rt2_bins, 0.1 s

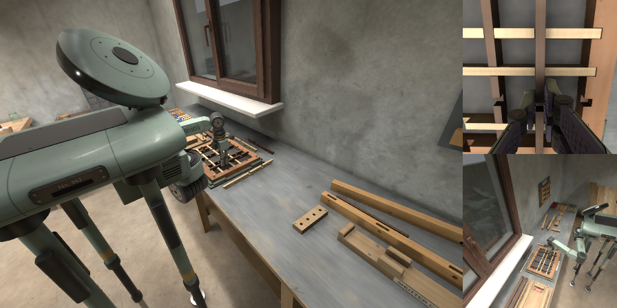R 507 264 44, 0 1 -100, 1 -100 -1, 9. Base. Camera 89 -610 672, 41 75 -52, 84 -54 -12

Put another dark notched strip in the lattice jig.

0 127 128 127 128 128 128 254 128 128 128
